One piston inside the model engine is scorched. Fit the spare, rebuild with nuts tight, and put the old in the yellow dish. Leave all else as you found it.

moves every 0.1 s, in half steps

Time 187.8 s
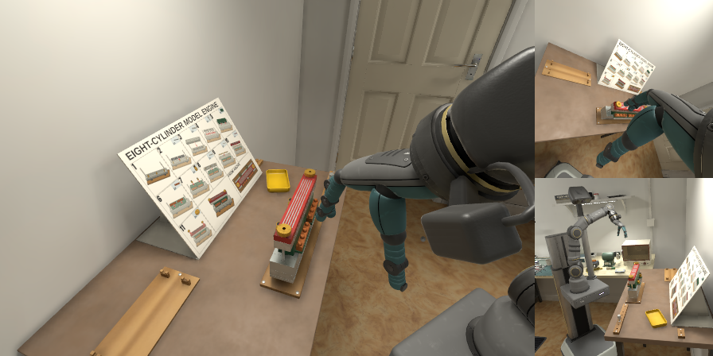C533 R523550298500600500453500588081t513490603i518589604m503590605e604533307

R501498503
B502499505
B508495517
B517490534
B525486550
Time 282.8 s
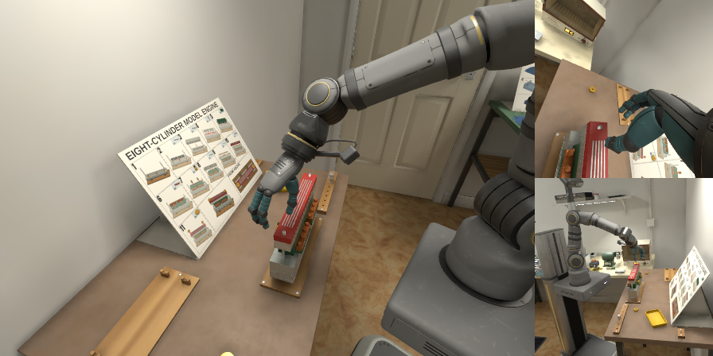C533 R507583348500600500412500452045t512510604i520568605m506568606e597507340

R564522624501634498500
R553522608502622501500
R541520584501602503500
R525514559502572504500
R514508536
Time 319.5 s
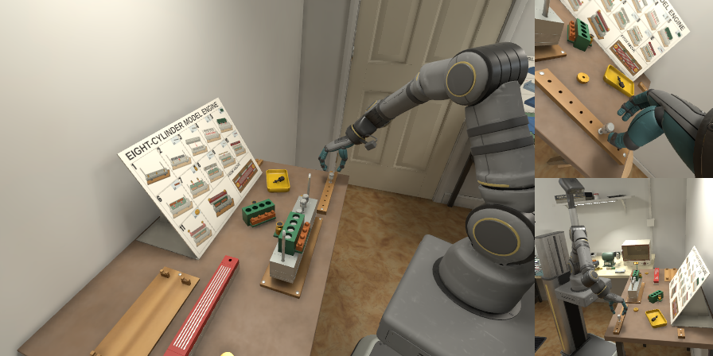C533 R553614440499600500405499531031t512517604i520561605m506561606e591526369

hold
hold
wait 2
R498512499
R498524496
R498534496
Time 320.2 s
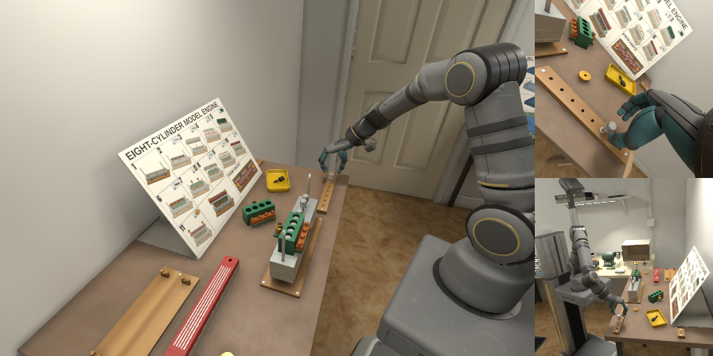C533 R553616440500600500405500531031t512517604i520561605m506561606e591527369

R499536497
R500526500
hold
hold
R500502500
hold
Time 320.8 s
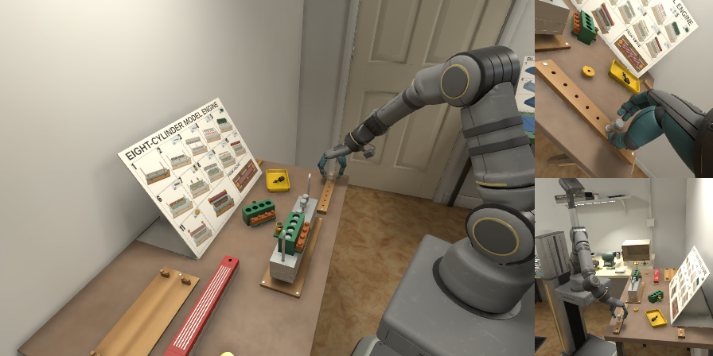C533 R553620440500600500405500531031t512517604i520561605m506561606e591528371

Rt500505500i500495500m500494499
hold
Ri500495500m500495500
Rt500504500i500495500m500495500
Ri500495500m500495500
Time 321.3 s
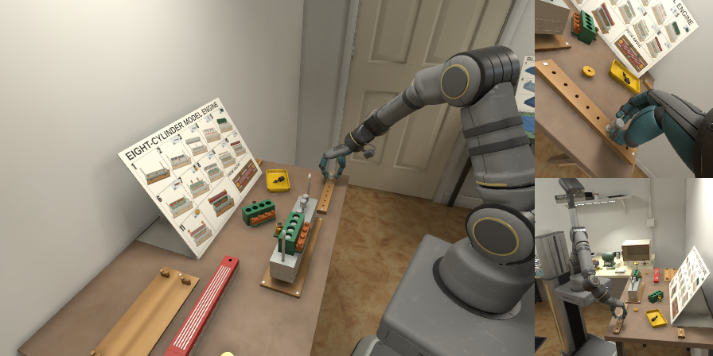C533 R553620440500600500405500531018t513523604i520554605m506553605e591528371

Rt500503500i500495500m500495500
Rt500504500i500495500m500495500
Rt500504500i500495500m500495500
Rt500504500i500494500m500495500
Rt500501500i500498500m499499500
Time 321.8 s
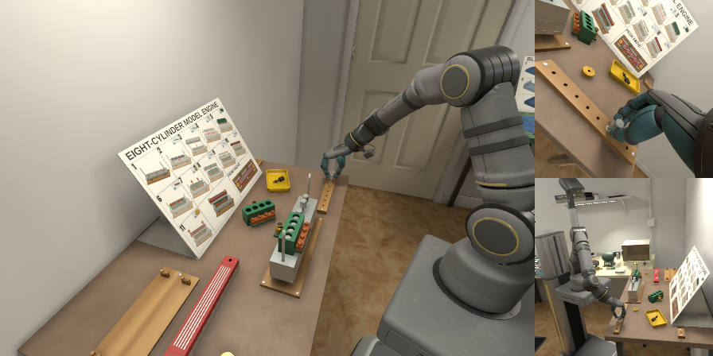C533 R553620440500600500405500531010t513525605i520549606m506547606e591528371

Rt501507498i499497498m499498498
Rt501512496i499495497m499496497
Rt501514495i498494497m500495497
Ri498493498
R500494500i498491497m500495498
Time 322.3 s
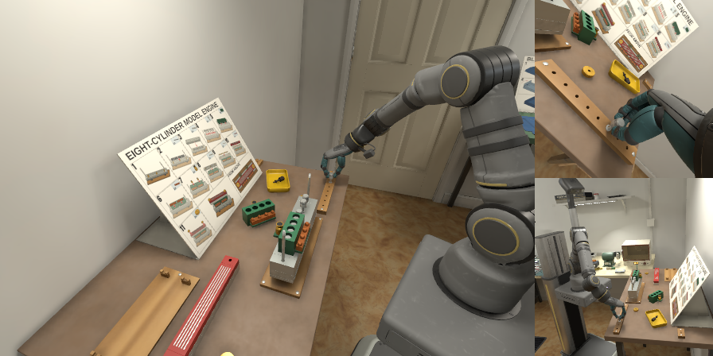C533 R553620440500600500405500531007t513528604i520550606m505547604e591528371

R500488500t501510497i499492497m500496498
R500480500t501507498i499493498m500497499
R499476502t501508498
R499478502
hold
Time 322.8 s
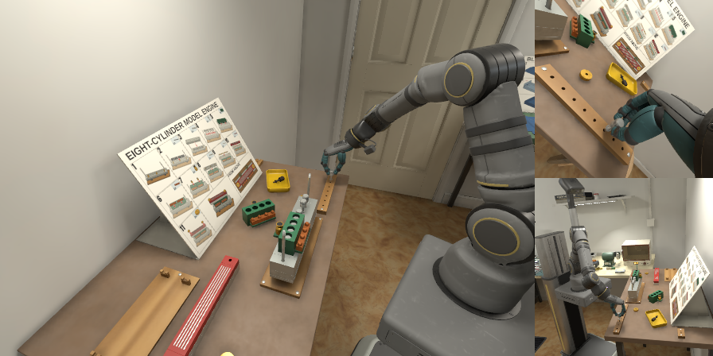C533 R553616440500600500405500531008t513527604i521549606m505547605e591527370

hold
hold
R500498500
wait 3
R500478500
R500452500
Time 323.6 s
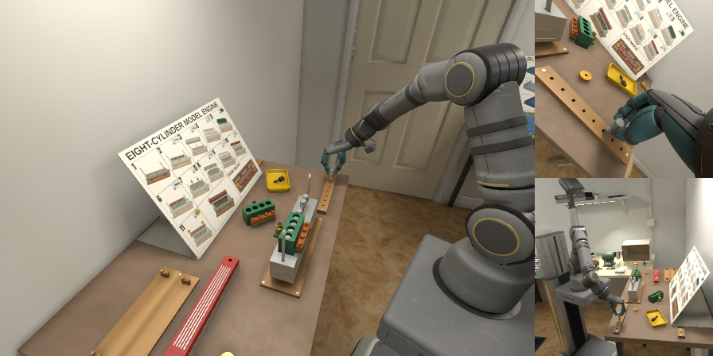C533 R553615440500600500405500531008t513527604i521549606m505547605e591527369

R500414500
R500386500
R500366500
R498356496498502499500
R489358480
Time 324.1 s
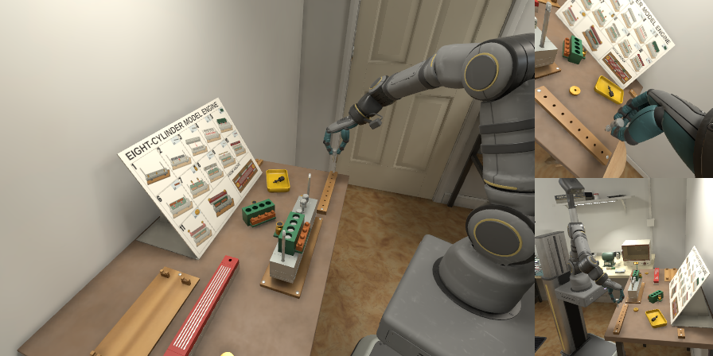C533 R553595439500600500405500531008t513527604i521549606m506547605e594522362

R477370456t502511497i498492497m500496499
R461402424500502500500
R447434397500502500500t502513496i498491497m499496498
R439464378
R435484371
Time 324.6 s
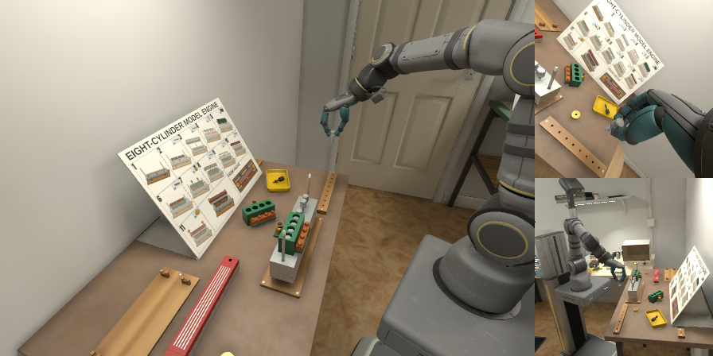C533 R547577428500600500405500532007t513528604i521549606m505546605e600517348

R432494367
R430498366498502499500
R430500366
R430500366
R430500366
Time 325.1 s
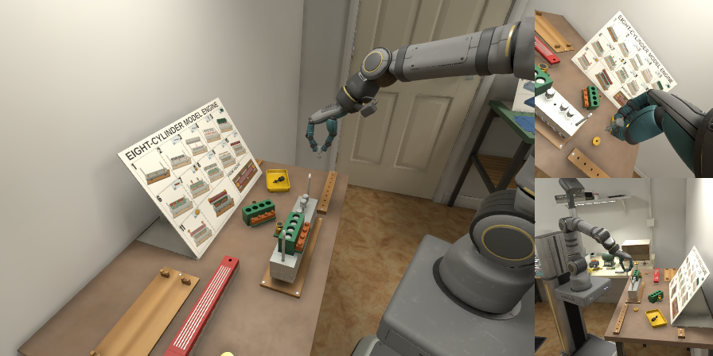C533 R532576400500600500406500534007t513528604i521549606m505546605e609516336

R433506370
R442534387499502502500
R454568413
R470600445
R484614472i497490496
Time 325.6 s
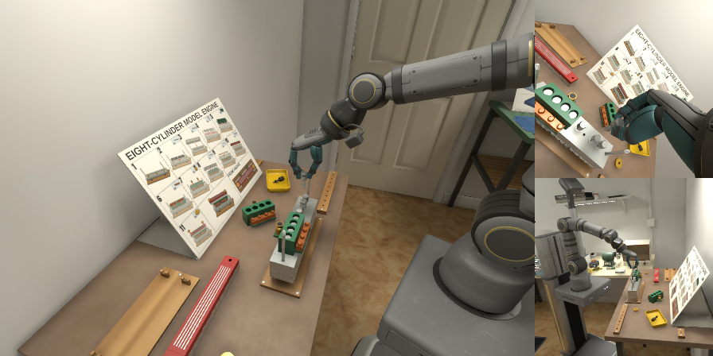C533 R521584380500600500406500534007t513528604i521549606m505546605e610517332

R494606490500500500500
R499588497
R502556501
R502530501
hold
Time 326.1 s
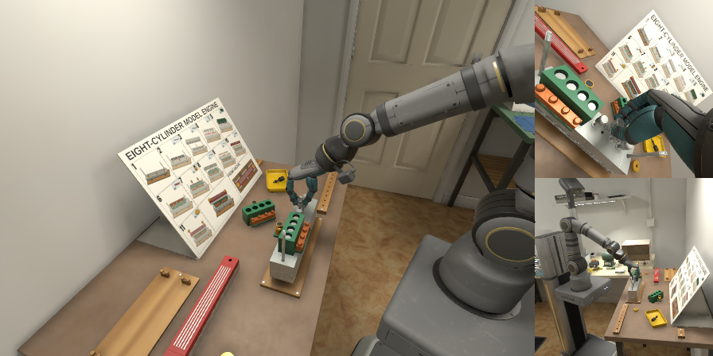C533 R520599378500600500406500534007t513528604i519549606m505546604e606516336

hold
hold
hold
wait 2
Rt501512496m501498499
R498500503
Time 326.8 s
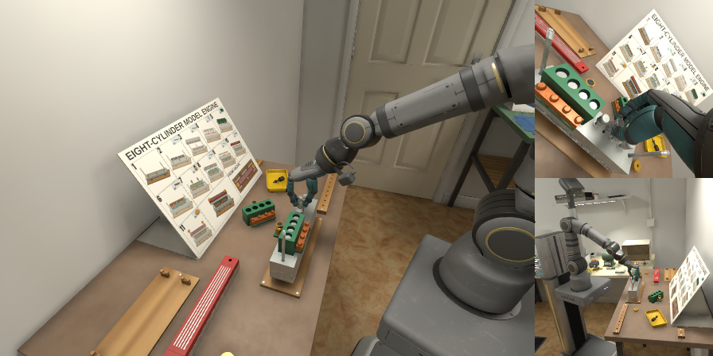C533 R521600378500600500406500534007t513528604i519549606m505546605e606516336

hold
hold
R501500503
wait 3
R502500501
R502502501
hold
R502502501
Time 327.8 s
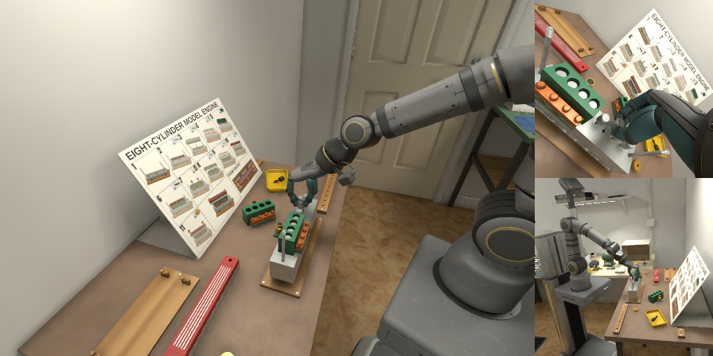C533 R521600378500600500406500534007t513528604i520549606m506546605e606516336

R502504501
R502506501
R499506502
R499506502
R499506502
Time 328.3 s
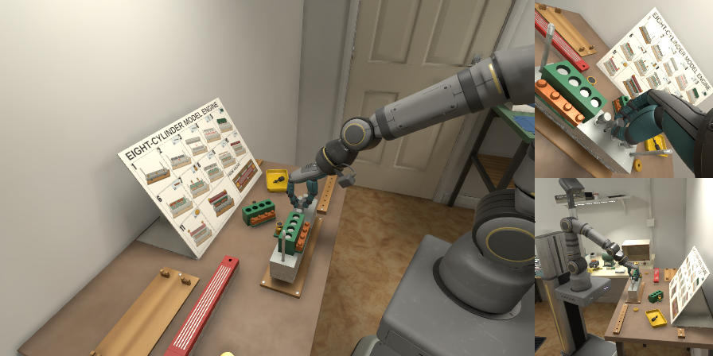C533 R521601378500600500406500534007t513528604i520549606m506546605e605516337

R499506502
R500506500
Rt500508498i499492497m500499500
hold
hold
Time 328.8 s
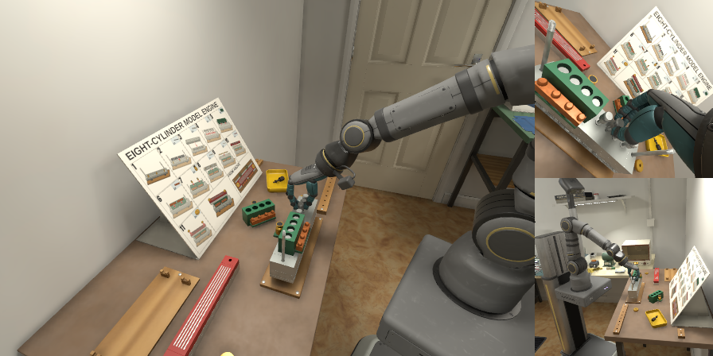C533 R521602378500600500406500534008t512527604i520549606m506547605e605516337

R501500503t501509497
hold
hold
hold
R499502502
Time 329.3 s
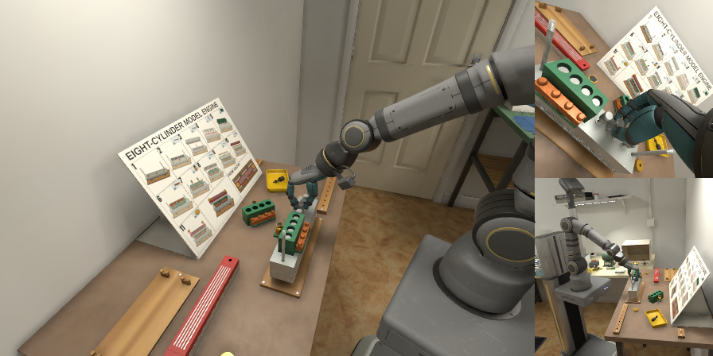C533 R521602378500600500406500534008t511527604i520549605m506547605e605516337

R499506502
R499508502
R499508502t502510497i498492497m500498499
hold
R502504501t502508498i499494498
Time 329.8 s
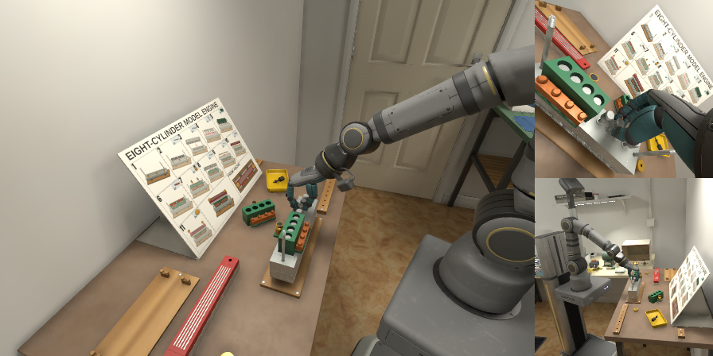C533 R521603378500600500406500534008t511527604i520549605m506547605e604516338

Rt501503499i500498499m500499500
Rt500499500i500501500m500501500
Rt500499500i500501500m500502500
R499500502t500498500i499502500m500503500
Rt500498500i500502500m500503500
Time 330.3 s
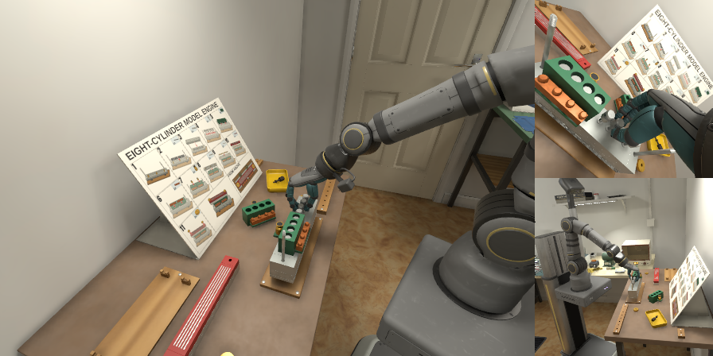C533 R521604378500600500406500534012t511525604i520551606m506549605e604516338

R499500502t500494500i500507500m500507500
Rt501490500i500511500m500512500
Rt501493500i500509500
Rt501497500
hold
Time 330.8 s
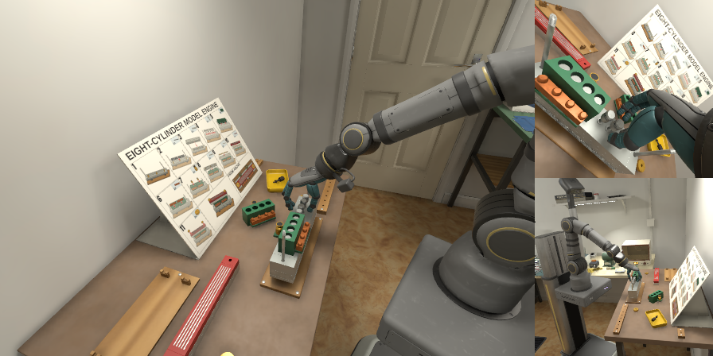C533 R521604378500600500406500534032t512517604i520562606m506561605e604516338

hold
R499496502t500499500m500501500
R499478502500502500500
R497456505500506500500t500498500i500502500m500503500
R477444519500520500500t500492500i500508500m500508500
R453444540500536500500t500498500i500502500m500502500
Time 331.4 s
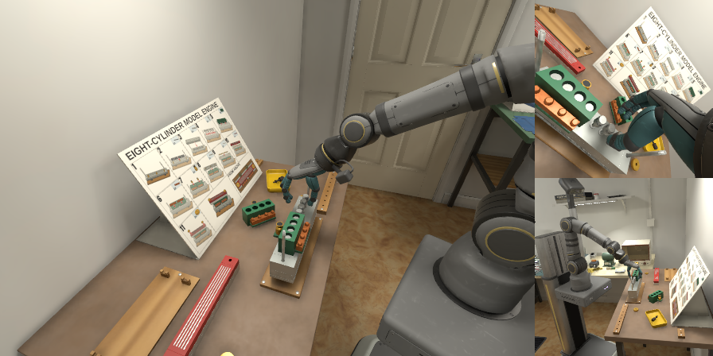C533 R519598379500600500408500539042t512513604i521567606m506567605e606516336

R424464562500548500500t500494500i499506500m500505500
R405490579500556500500t500498500i499502500m500502500
R400528583499560502500t500492500i500507499m500507500
R405562579501562503500t501498500i500501499m500502500
R416590567502560504500t501494500i500506500m500506500
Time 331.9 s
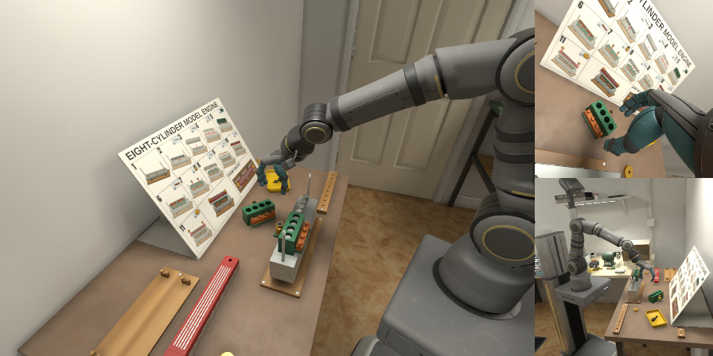C533 R503600393501600499428502570052t513507604i520571605m506572605e591519348

R431606554503556502500t500498500i500502500m500502500
R448600541503546502500t500493500i500507500m500507500
R464584530502536501500t500489500i500511500m500511500
R480554518502524501500t500486499i500512500m500514500
hold
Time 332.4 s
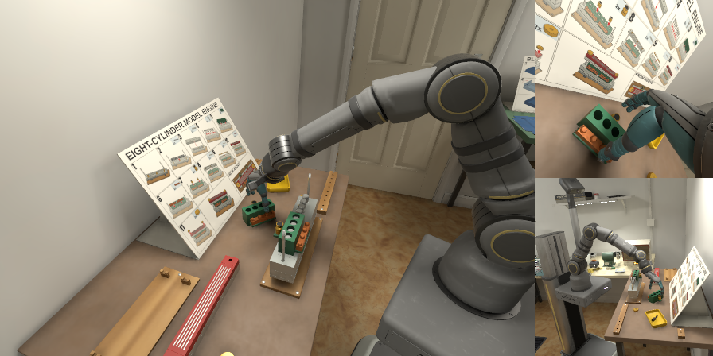C533 R494616400500600499450501586081t513492604i520586605m506586606e573528354

Rt500495499i500504499
R499504502
hold
hold
hold
R502514501
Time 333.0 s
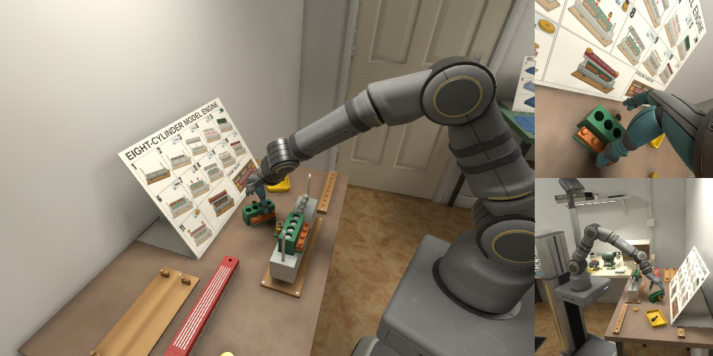C533 R494617400500600500451500587081t513490603i520589604m506589605e571529354

R502530501
R500544500
R500552500
R500552500
R502548501t500502501i500497501m500498500
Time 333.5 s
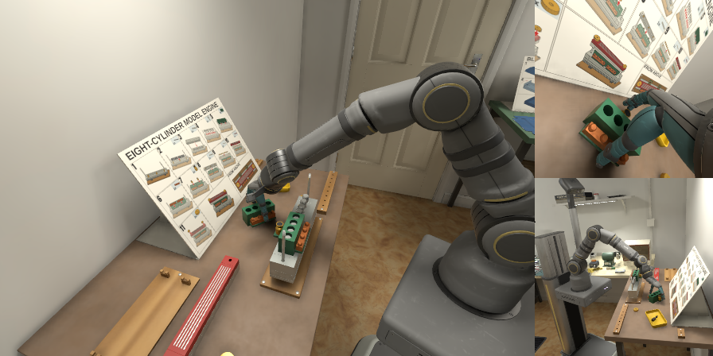C533 R494623400500600500451500587081t513490603i520589604m506589605e568531355

R502534501t500508501i500492501m500492500
Rt500512501i500488501m500488500
Rt500505501i500495500m500501500
Rt501507503i500501501m500502501
Rt501511504i499499501m500499500
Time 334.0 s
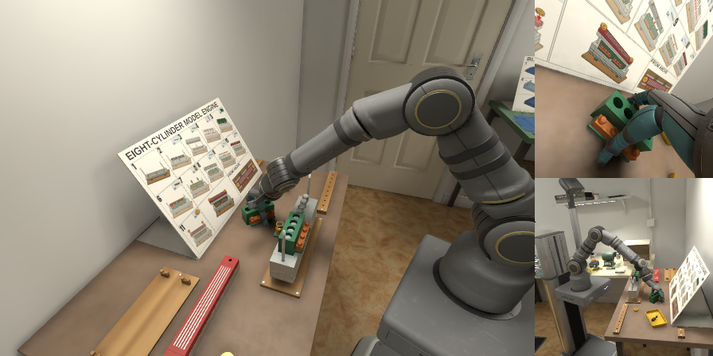C533 R494628400500600500451500587079t513493604i520584605m506584605e566533354

Rt500511503i499495501m500496500
Ri499491501m500495500
Rt500507501i499492501m500495500
Rt500509501i500492501
R503500499t500511502m500496500
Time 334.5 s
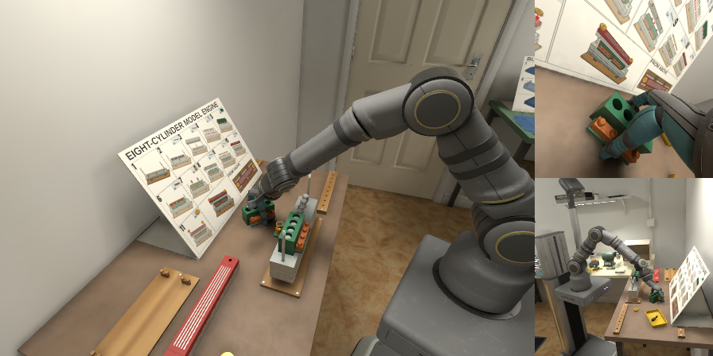C533 R494628400500600500451500587072t513497605i520582606m506581605e566533354

R504486498500498500500t500512502i500493501
R507464492t500514502i499492501m500496500
R514436480500492500500
R522412467500486500500t501516501i499493500m500494500
R530396453498482499500t500513500i500498499m500492500
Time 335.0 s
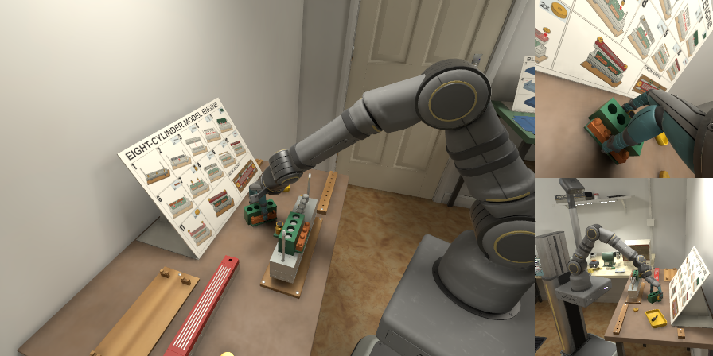C533 R495621398500600500448499585055t513508607i519571608m506579605e571529353

R534388446498480499500t500511500i500500499m500494500
R538386443498476499500t500508499i500500498m500495500
R545388443500472500500i500500498
R548414454500468500500t500483498i501515497m500503500
R536446470t500484499i501510498
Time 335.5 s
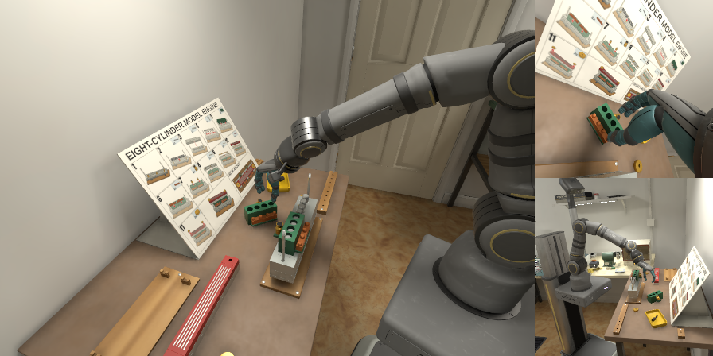C533 R502600387499600500435499576044t513516606i519572607m506572606e589519346

Rt500494499i501500499m500497500
Rt500498499i500496499m500499500
Rt500497499i500499499m500502499
Rm500504500
Ri500501500
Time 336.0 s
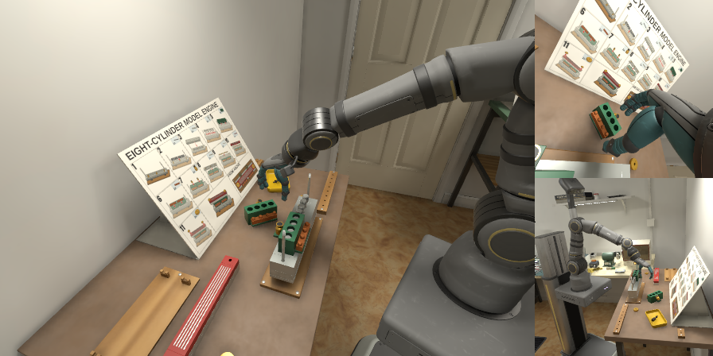C533 R505597385500600500430500572057t513505605i520575605m506574605e593518344

R501506505500504500500t500498500i500501500m500502500
R500520516500512500500i500501500
R500542532500524500500t500497500i500502500m500502500
R499566553500540500500t500498500
R499582569500548500500t500498500i500502500m500502500
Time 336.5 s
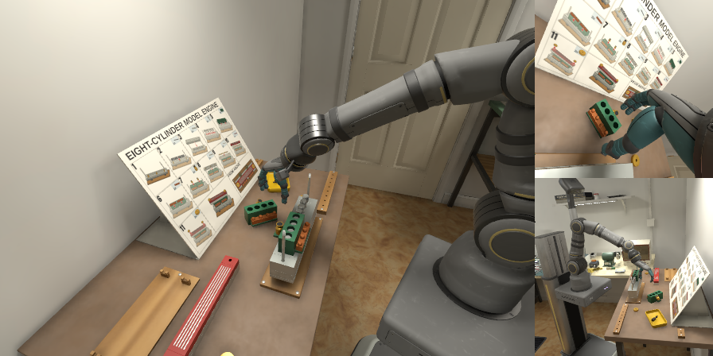C533 R505602389500600500438500579063t513501604i520577605m506577605e589519346

R500592574500552500500
R503590567500544500500
R501578545500530500500
R502560524
R501538510
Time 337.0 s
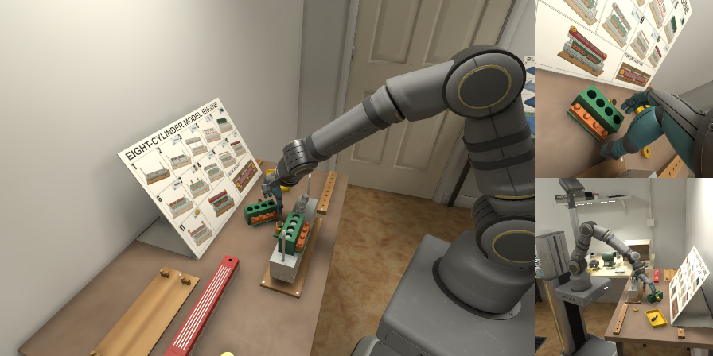C533 R505618400500600499461501592066t513500604i520578605m506579605e576525352

hold
hold
hold
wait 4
R497498501
R492498498
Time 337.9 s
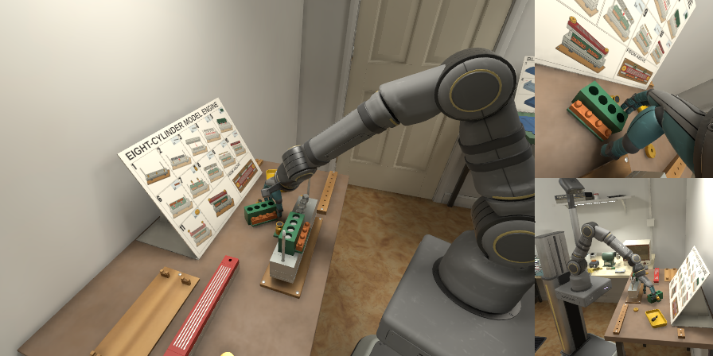C533 R505620400500600500461500592066t513500604i520578605m506579605e575526352

R489498496
R489500496
R489500496
R489500496
hold
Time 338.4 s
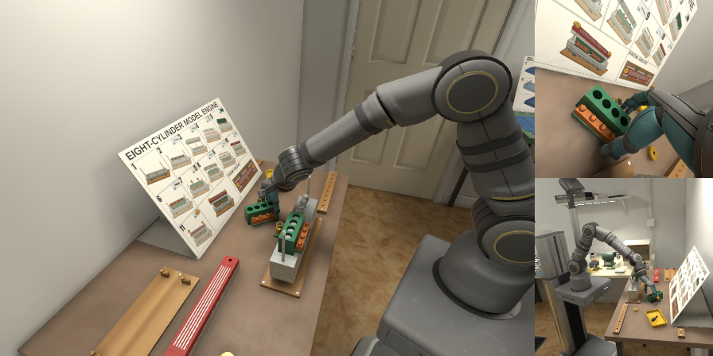C533 R503620399500600500461500592066t513500604i520578605m506579605e574527352

hold
hold
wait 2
R498500508t500495500i500505500m500505500
R494500515t500497500i500503500m500502500
R491502520t500493500i500507500m500507500
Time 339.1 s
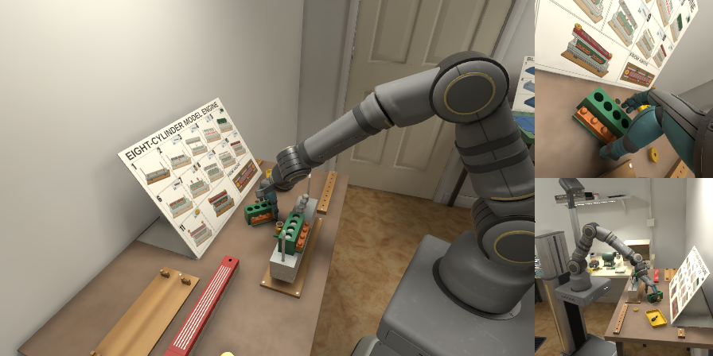C533 R502620399500600500461500592071t513497604i520581605m506581605e573527352

R487502518t500498500i500502500m500503500
R484504511t500495499i500505499m500506500
R480506502i500502500
R477508496t500497499i500504499m500504500
R475512492
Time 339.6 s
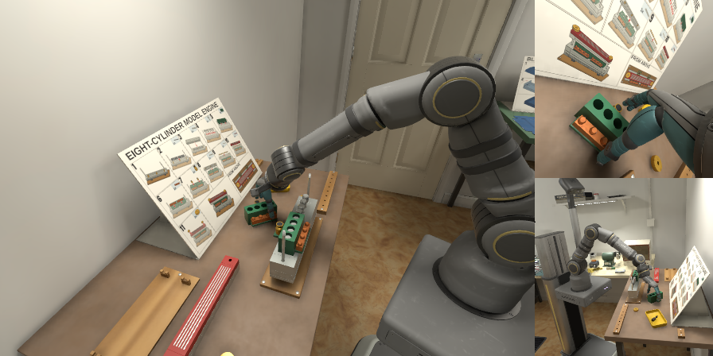C533 R499621401500600499461500592081t512491604i520588605m506588605e571529354

R479520492
R484528495t500499500
R490536497
R496536500t500507501i500497501m499498500
R498528499t500512501i500492501m499492500
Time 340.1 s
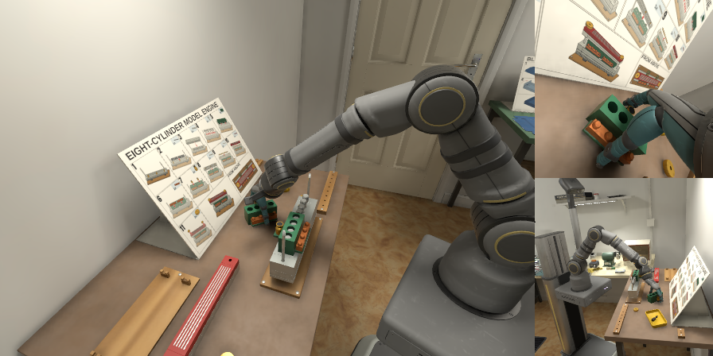C533 R495626400500600500461500592081t512490603i520589604m506589605e566532354

Rt500512501i500488501m500489500
Rt501499500i500495500m500494500
R501508503t501505503i499500500m500501500
Rt500513503i499498501m500498500
Rt500519503i499493502m500494501
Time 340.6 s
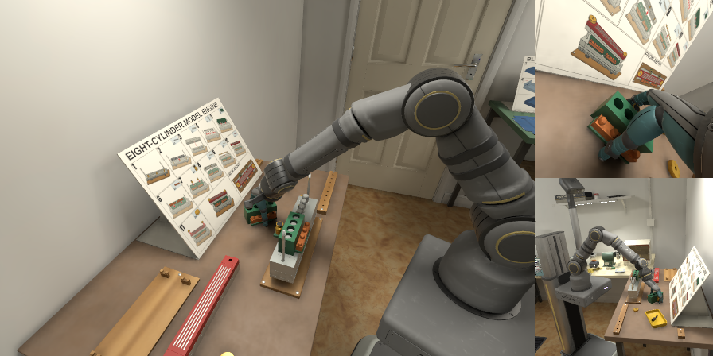C533 R495628400500600500461500592073t513498605i520584606m505583605e565533354

Rt500517502i500491502m500493501
R502500501t501518501i500489501m500489500
R503486499
R505466496500498500500
R511436481500492500500m500489500
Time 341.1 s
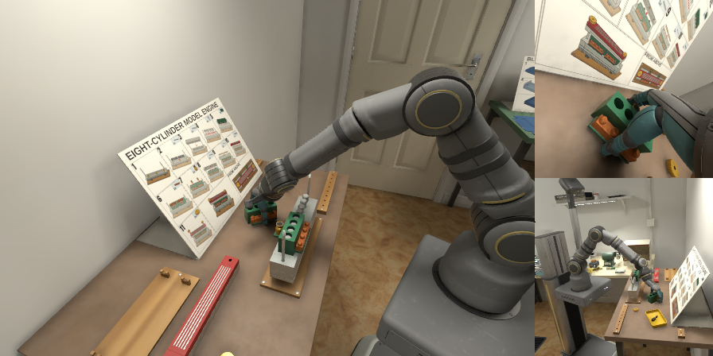C533 R495627400500600500461500592068t513501606i520582606m505581605e566532354

R519410467500484500500
R527390453500480500500
R533382448500476500500
R537380445500472500500
R543384442499466497500
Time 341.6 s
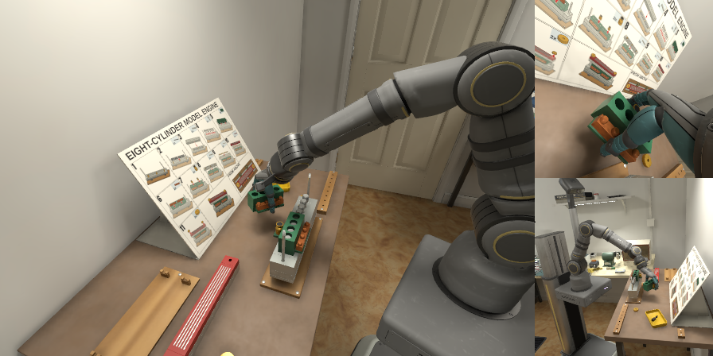C533 R500608392499600500450500587068t513500606i520581606m505581606e581523349

R559402447499448497500
R578424451499432497500
R589452460500420500500
R592474470500416500500
R580494482501424503500
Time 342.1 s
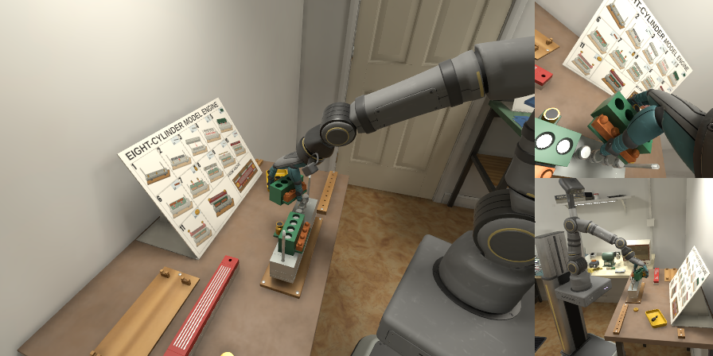C533 R512595383501600500422501563068t513500606i520581606m505581606e601516339

R557512490501442503500
R535518495501462503500
R517516498
R508508502
hold
